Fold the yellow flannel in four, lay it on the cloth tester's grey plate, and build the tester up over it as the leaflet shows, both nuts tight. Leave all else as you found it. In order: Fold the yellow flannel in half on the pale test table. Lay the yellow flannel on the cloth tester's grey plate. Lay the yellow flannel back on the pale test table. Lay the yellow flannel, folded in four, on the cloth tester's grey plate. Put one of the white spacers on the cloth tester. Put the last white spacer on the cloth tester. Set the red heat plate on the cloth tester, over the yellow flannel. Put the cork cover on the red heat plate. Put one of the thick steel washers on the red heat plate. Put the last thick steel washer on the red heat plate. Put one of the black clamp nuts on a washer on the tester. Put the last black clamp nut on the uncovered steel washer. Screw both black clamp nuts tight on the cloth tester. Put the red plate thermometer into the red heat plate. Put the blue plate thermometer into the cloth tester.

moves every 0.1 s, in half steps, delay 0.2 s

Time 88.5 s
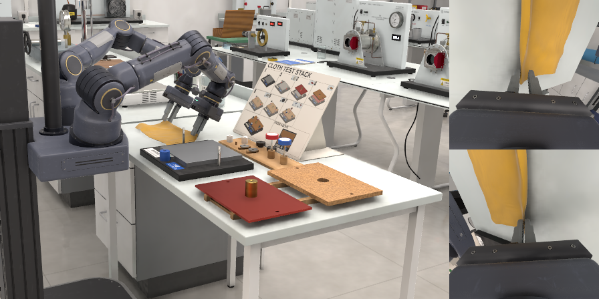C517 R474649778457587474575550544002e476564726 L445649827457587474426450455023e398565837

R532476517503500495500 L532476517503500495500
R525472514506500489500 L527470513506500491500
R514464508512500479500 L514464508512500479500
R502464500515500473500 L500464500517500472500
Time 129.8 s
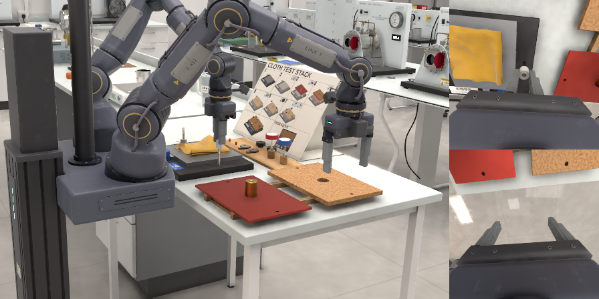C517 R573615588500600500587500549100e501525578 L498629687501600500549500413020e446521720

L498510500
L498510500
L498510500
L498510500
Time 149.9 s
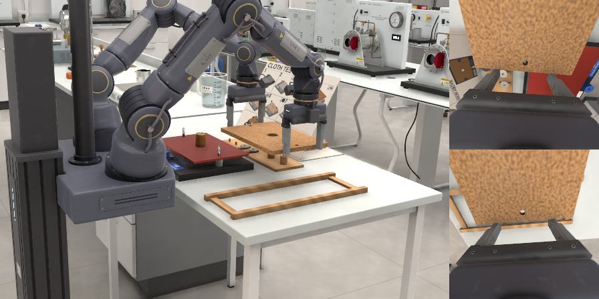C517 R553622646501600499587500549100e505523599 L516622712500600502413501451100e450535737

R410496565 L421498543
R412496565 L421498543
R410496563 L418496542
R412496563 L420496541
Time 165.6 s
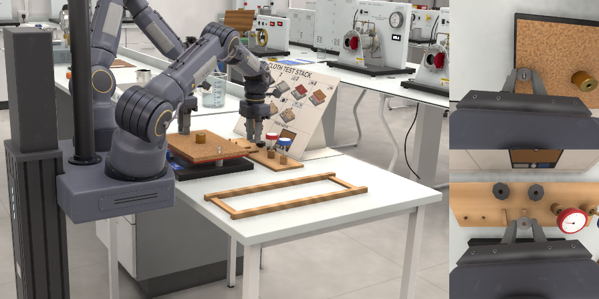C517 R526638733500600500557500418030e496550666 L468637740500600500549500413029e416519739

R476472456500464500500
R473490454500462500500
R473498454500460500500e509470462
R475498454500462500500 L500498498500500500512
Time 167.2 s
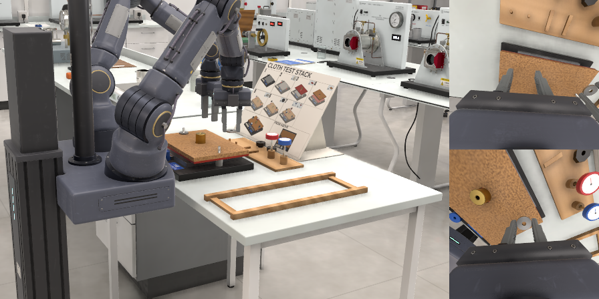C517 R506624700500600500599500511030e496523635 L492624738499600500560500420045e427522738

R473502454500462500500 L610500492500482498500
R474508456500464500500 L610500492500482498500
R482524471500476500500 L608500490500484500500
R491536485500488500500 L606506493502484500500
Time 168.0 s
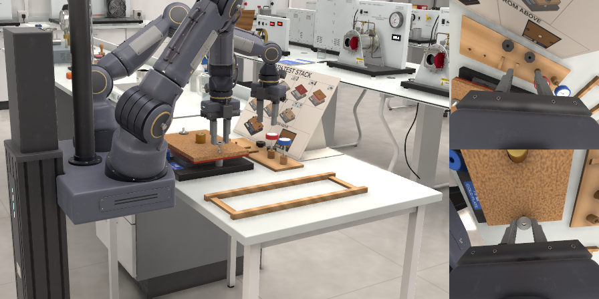C517 R498630687500600500587500550030e496520627 L538627735499600500578500438045e463545731

L498528500
hold
hold
hold
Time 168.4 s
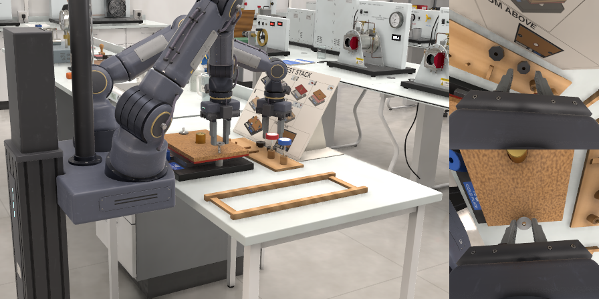C517 R498630687500600500587500550030e496520627 L542639735500600500579500439045e468552731

R498500500
R498504500
R498508500
R498510498
R498510498
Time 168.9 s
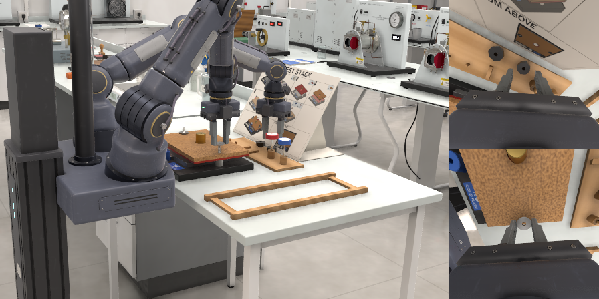C517 R498631687500600500587500550030e496520628 L542639735500600500579500439045e468552731

R498510498
R498510500
R498508500
R498508498
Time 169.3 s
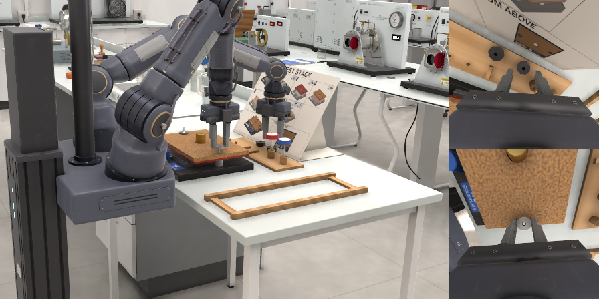C517 R498633687500600500587500550030e497521629 L542639735500600500579500439045e468552731

R500508498
R500510498
R498508500
R498506500
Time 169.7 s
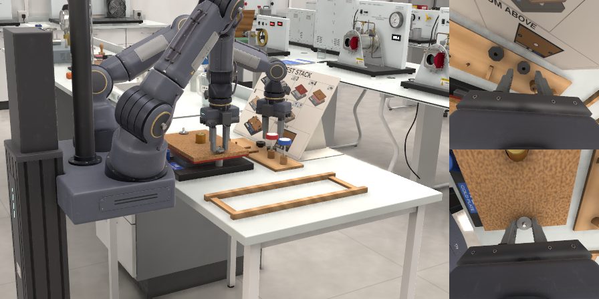C517 R498635687500600500587500550030e497522630 L542639735500600500579500439045e468552731

hold
hold
L498520498502502500500
L498540498502504500500e508524509
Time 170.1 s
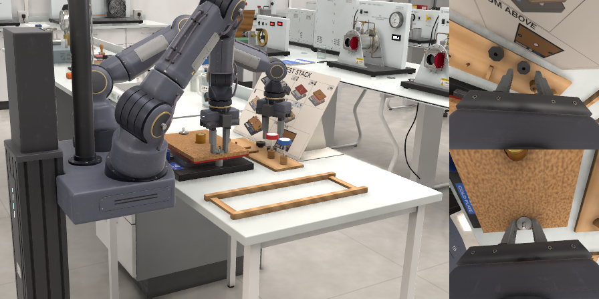C517 R498637687500600500587500550030e498523631 L542639735500600500579500439045e468552731

L496546499
L498536500
L498520500
hold
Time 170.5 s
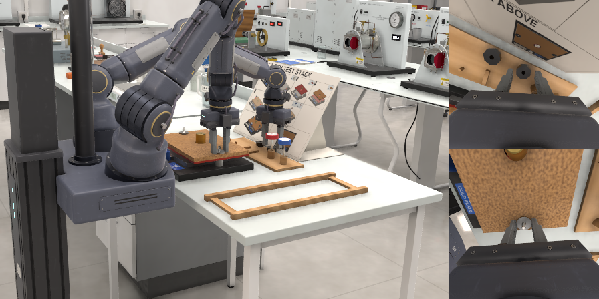C517 R498637687500600500587500550030e498523632 L542646735500600500578500437045e469556732

L498498498
L498498498500502500473
hold
hold
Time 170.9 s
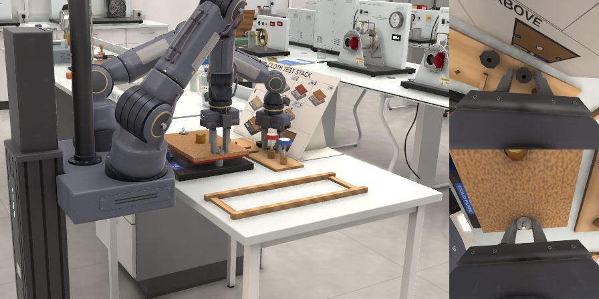C517 R498637687500600500587500550030e498523632 L542649735500600500578500437045e470557732

hold
hold
hold
L498494498
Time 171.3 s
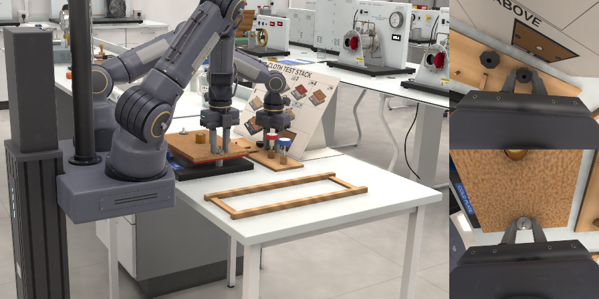C517 R498637687500600500587500550030e498523632 L542649735500600500578500437030e470557732

L498476498
R498500498500500500511 L498450498
L500422498
R498496498 L495404495
R501474496 L482404481500504500500
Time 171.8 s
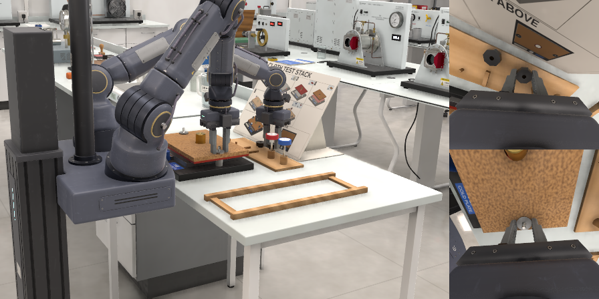C517 R498637687500600500587500550030e498523632 L542644735500600500578500437030e469554732

R506454487 L464418460500508500500
R523454457 L444452439500512500500
R541466425 L433482425500516500500
R552476407 L429498422500518502500
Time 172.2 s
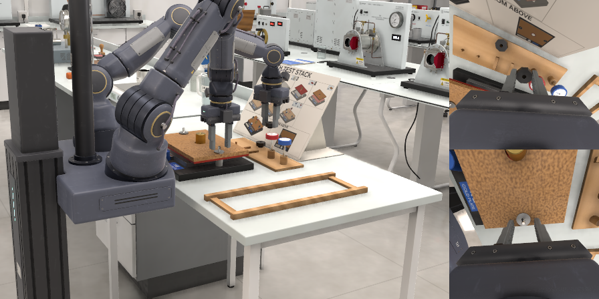C517 R499632686500600500587500550041e497520628 L538625731501600500576500435030e462542730

R555480402 L426500418500518502500e462460493
R552482405 L428500420500516500500
R550484409 L426498420498518500500
R541486427 L426498418498518500500
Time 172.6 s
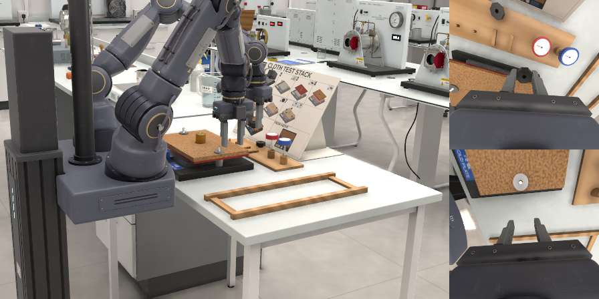C517 R509626668500600500587500550041e495516610 L523623714501600501567500426030e453531728

R525492451 L429500422500518502500
R514496475 L429506424500518502500
R503498493 L436512430498516500500
L457524455498510500500
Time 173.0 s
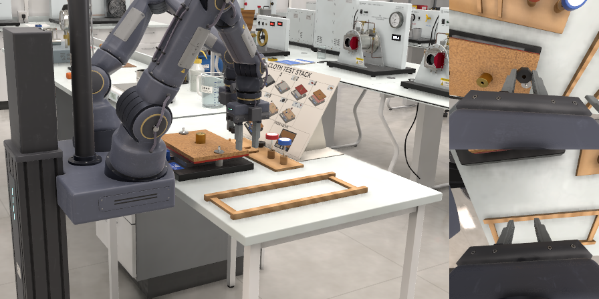C517 R518623652500600500587500550041e492514598 L507623697501600501556500417030e446523724

R498498500 L481532483
L495524497
L498510498
hold
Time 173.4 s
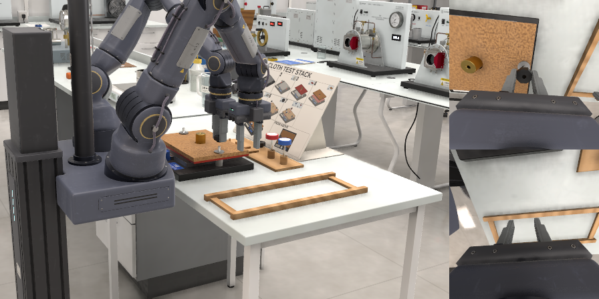C517 R518623651500600500587500550041e491514597 L498628687500600500550500413030e446521720

hold
hold
L498502502
L498506502
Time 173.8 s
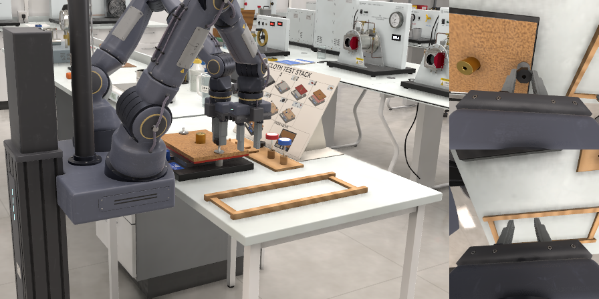C517 R518623651500600500587500550041e491514597 L498629687500600500550500413030e446522720

L498510502
L498510500
L498510500
L498510500
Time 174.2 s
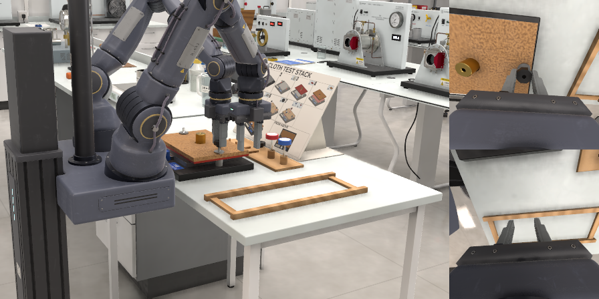C517 R518623651500600500587500550041e491514597 L498631687500600500550500413030e447522720

L498508500
L498508500
hold
L498498500
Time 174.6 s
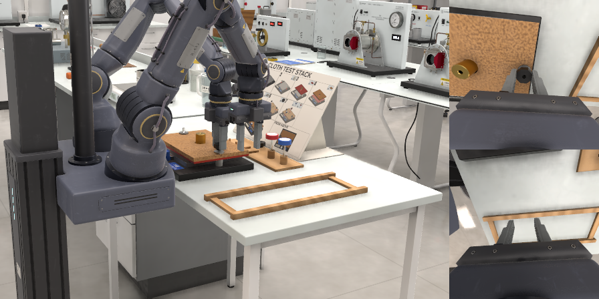C517 R518623651500600500587500550041e491514597 L498633687500600500550500413030e448523720

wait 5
L498498500500500500511
hold
hold
hold
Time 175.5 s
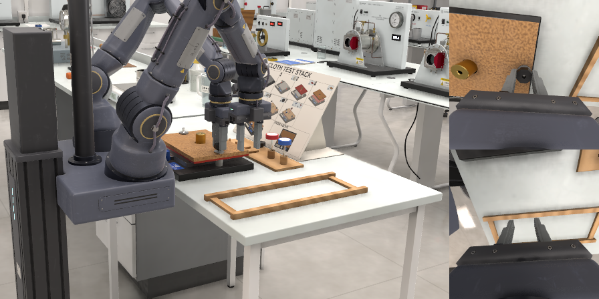C517 R518623651500600500587500550041e491514597 L498633687500600500550500413030e449523720

L498492500
L498472500
L504456511500498500504
L520456541500492500500
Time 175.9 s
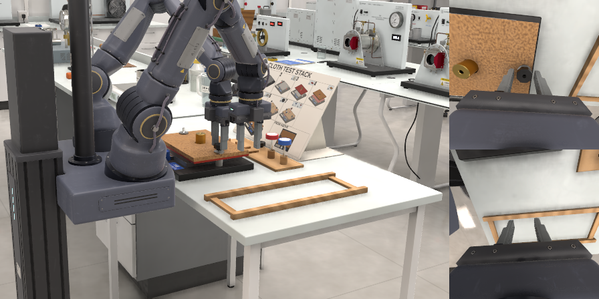C517 R518623651500600500587500550041e491514597 L498632687500600500550500413041e448523720

L537468570500488500500
L547484587500486500500
L547496591500484500500
L548500593502484500500
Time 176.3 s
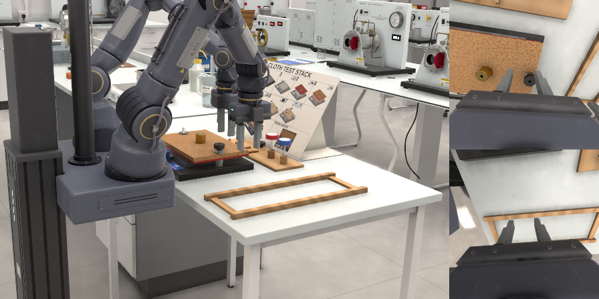C517 R518623651500600500587500550041e491514597 L504624698500600500555500417045e444522723

R495498505500500500503 L550498593502484500500
R486500521 L550498593500482498500
R473502540 L550500593500482498500
R461502562 L548500595502484500500e527542527
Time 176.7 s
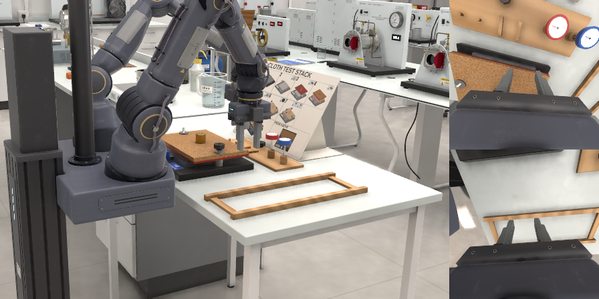C517 R518623652500600500587500550041e491514598 L516624718500600500565500424045e447526729

R453502578 L550498593502484500500
R449504585 L549502591500484500500
R447504585 L546516583500484498500
R450504580 L532548561502488498500
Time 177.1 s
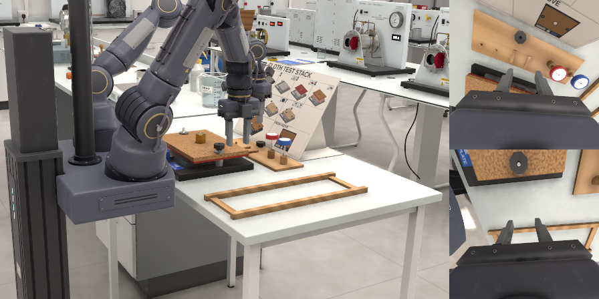C517 R510624667500600500587500550044e494515606 L527624739500600500574500433045e453535735

R453502574 L519568537502494500500
R464502558 L509566517
R478502535 L502544502
R487500517 L497522496
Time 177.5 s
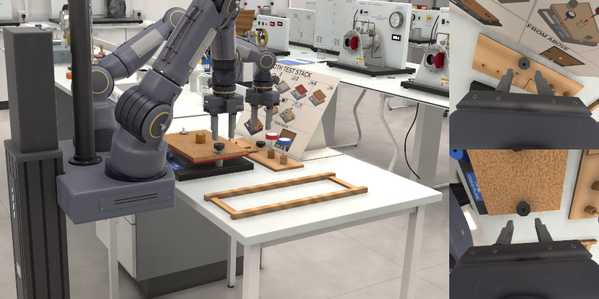C517 R500625684500600500587500550044e495518621 L533635751499600500579500438045e460547738

hold
hold
hold
L500520498500496498500
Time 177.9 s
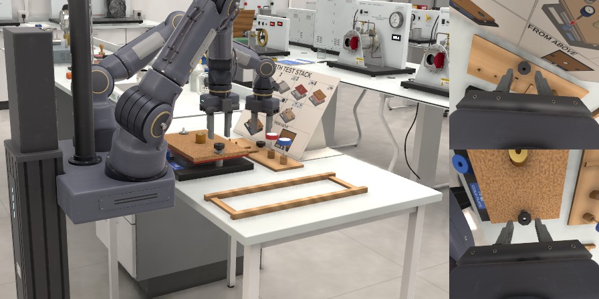C517 R498625687500600500587500550044e495519625 L533639751500600500579500438045e462550738

L500540498500494498500
L498546498
L500534498
L500518498
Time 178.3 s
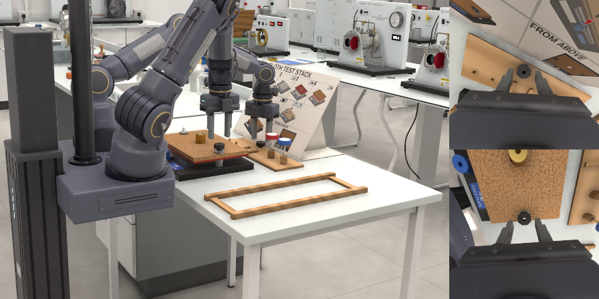C517 R498625687500600500587500550044e495519625 L533645751500600500580500440045e463552739

L498504498
hold
L498498498500500500473
L500498498
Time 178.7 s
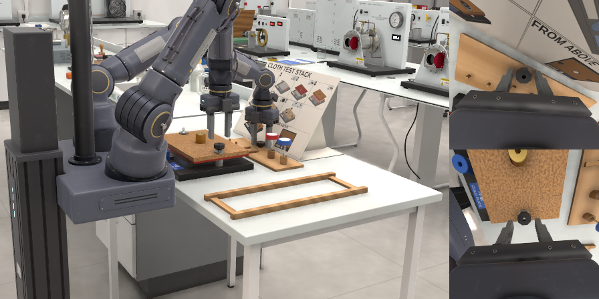C517 R498625687500600500587500550044e495519625 L533649750501600500580500440045e464554739

hold
hold
hold
hold
L498494498
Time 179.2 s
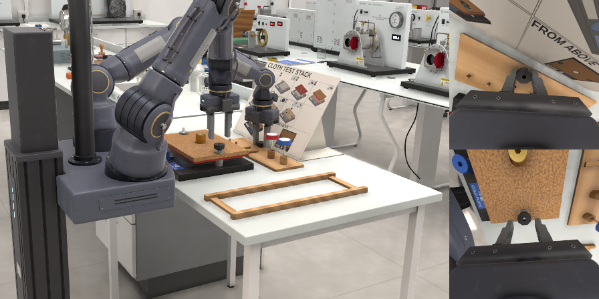C517 R498625687500600500587500550044e495519625 L534649750500600500580500440031e464554739

L498474498
L498448498
L498420498
L493404497e477462498
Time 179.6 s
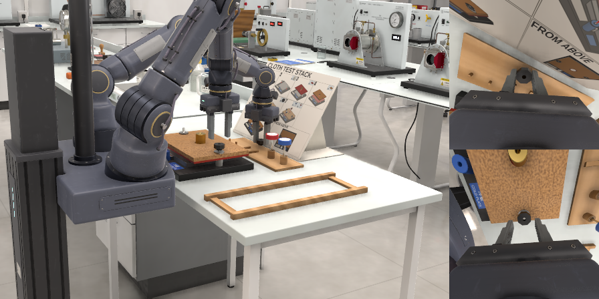C517 R498625687500600500587500550044e495519625 L533645750501600500580500440030e463553739

L472406493
L443422490
L416454485
L397484482
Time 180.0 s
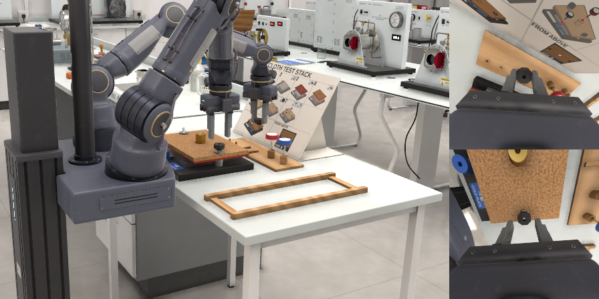C517 R498625687500600500587500550044e495519625 L530626750501600500580499440030e457543738

L391500482498502500500
L391500482
L393498481500502502500
R500502498 L392500479
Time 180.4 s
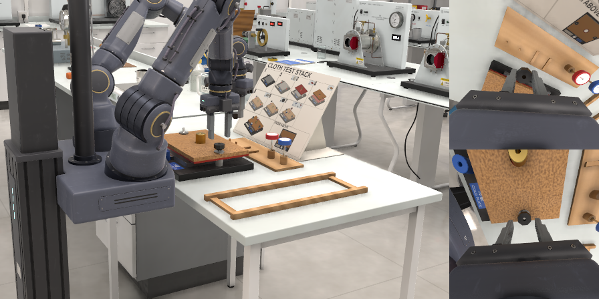C517 R498625687500600500587500550044e495519625 L508623746501600500580499440030e440529739

R502516498 L390500480
R502532498500498500500 L392500479500502500500
R502538498 L393504481
R500532498502500500478 L403510483
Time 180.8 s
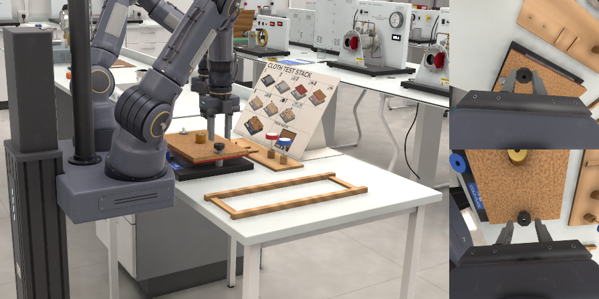C517 R498628687500600500587500550044e496519626 L485623743501600500579499439030e423519736

R497518496 L435524488
R499504496 L472534493
L493526497
hold
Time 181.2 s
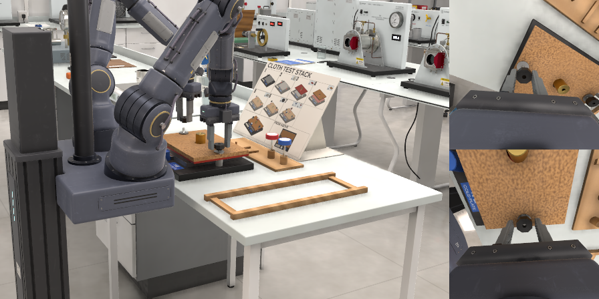C517 R498633687500600501587500550044e498521629 L468627740501600500579499439030e411514732

L500498498500502500500
hold
hold
hold
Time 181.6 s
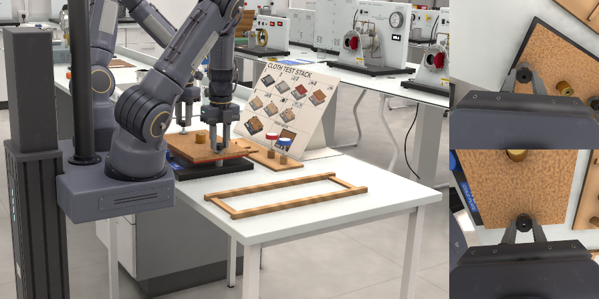C517 R498633687500600501587500550030e498521629 L468629740501600500578500438030e412515733

L500502498
L498506500
L498508500
L500508500
L500510498
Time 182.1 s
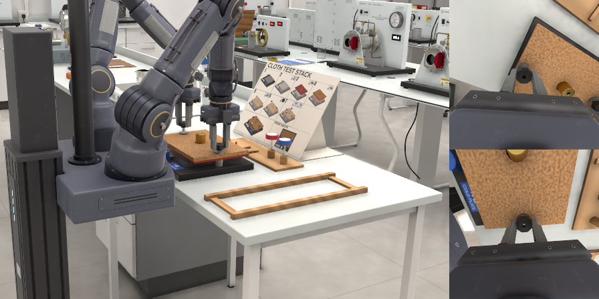C517 R498633687500600501587500550030e498521629 L468630740501600500578500438030e413515734

L500510498
L498510498
L500508498e504508509
L500506498
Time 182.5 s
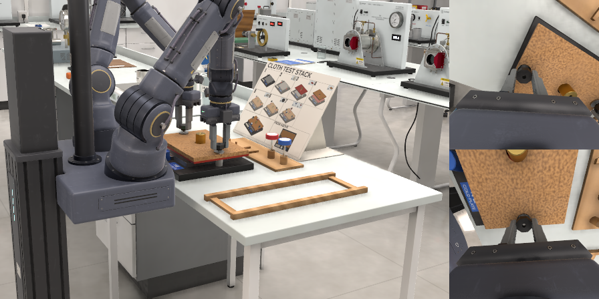C517 R498633687500600501587500550030e498521629 L468633740501600500578500438030e415516735

L500498498
hold
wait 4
R500498498500542500500 L498498498500544500500
R500498498500584500500 L498498498500590500500
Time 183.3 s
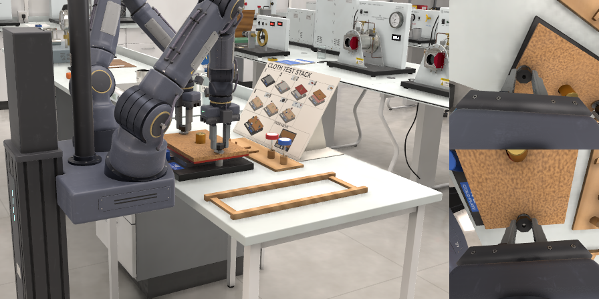C517 R498633687500600501587500550030e498522629 L468633740501600500578500438030e415517736

R500498498500600500500 L498498498500608500500
R500498498500604500500 L498498498500612500500
R500498498500604502500 L498498498502612500500
R500498498500604502500 L498498498502612500500
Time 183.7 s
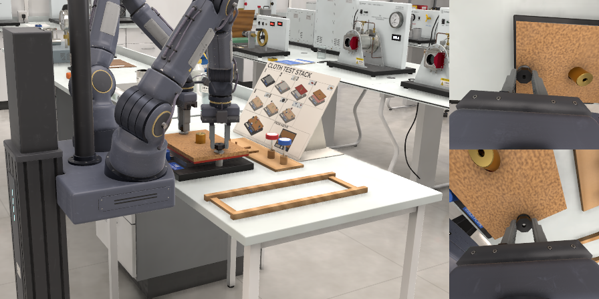C517 R498633687500600501600500505030e493520631 L468633740501600500537500407030e413518738

R500498498500604502500 L498498498502610500500
R502498498500604502500 L498498500502612500500
R502498498500602500500 L498498500502610500500
R502498498500602500500 L498498500502610500500
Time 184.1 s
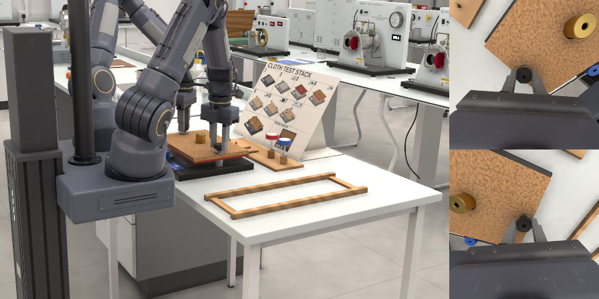C517 R498633687500600500576500435030e486517634 L468633740500600500457500410030e412520741

R502498498500602500500 L498498500502610500500
R502498498500602500500 L498498500502608498500
R502498498500602500500 L498498500502608498500
R501498496500602500500 L500498500502610498500
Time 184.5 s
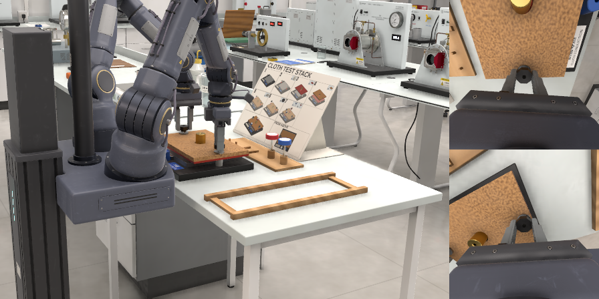C517 R498633687500600500510500401030e479516639 L468633740500600499404500471030e410522744

R501498496500604500500 L500498500502612498500e486516523
R501498496500604500500 L500498500502610498500
R501498496500602500500 L500498500502610498500
R501498496500602500500 L500498500502604498511
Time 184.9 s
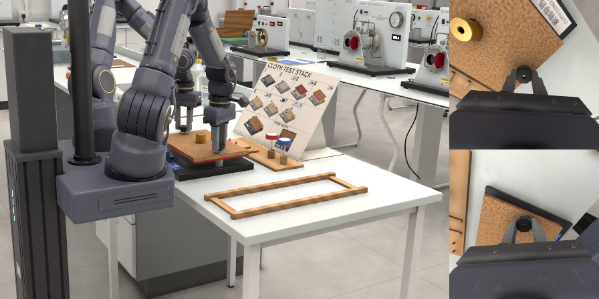C517 R498633687500600500440500420030e471515643 L467633740500600500413500549030e408525748

R501498496500602500500 L500498500500574498500
R501498496500598500511 L502498500500540498500
R501498494500568500500 L502498500502514498500
R499498494500538500500
